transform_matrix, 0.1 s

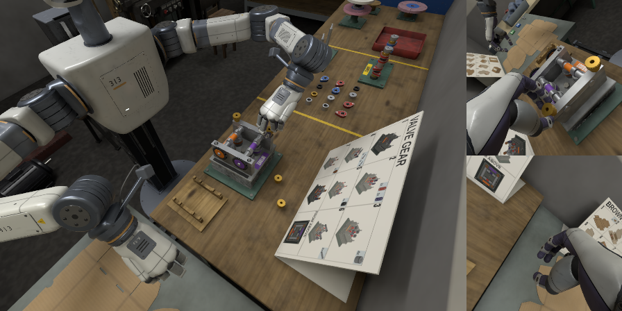R 564 -285 135, -1 0 -100, 100 5 -1, 24, tips 15 27 124, 23 66 126, 7 67 125, -9 40 66, -21 39 59. L 553 143 165, 0 0 -100, 22 98 0, 18, tips 13 -30 125, 24 -64 126, 6 -61 125, -10 -43 56, -22 -42 51. Camera 766 -271 657, -40 44 -80, 80 60 -6
right matrix: -0.051 0.999 -0.005 0.564 0.999 0.051 -0.002 -0.285 -0.002 -0.005 -1.000 0.135; gripper: 0.024; thumb: 0.015 0.027 0.124; index: 0.023 0.066 0.126; middle: 0.007 0.067 0.125; ring: -0.009 0.040 0.066; little: -0.021 0.039 0.059
left matrix: -0.976 0.217 -0.005 0.553 0.217 0.976 0.000 0.143 0.004 -0.001 -1.000 0.165; gripper: 0.018; thumb: 0.013 -0.030 0.125; index: 0.024 -0.064 0.126; middle: 0.006 -0.061 0.125; ring: -0.010 -0.043 0.056; little: -0.022 -0.042 0.051

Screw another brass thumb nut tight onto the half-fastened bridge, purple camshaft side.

right matrix: -0.051 0.999 -0.004 0.563 0.999 0.051 -0.002 -0.284 -0.002 -0.004 -1.000 0.136; thumb: 0.015 0.028 0.124
left matrix: -0.986 0.165 -0.005 0.550 0.165 0.986 -0.001 0.143 0.004 -0.001 -1.000 0.166; gripper: 0.025; thumb: 0.016 -0.026 0.125; index: 0.024 -0.068 0.126; middle: 0.006 -0.066 0.126
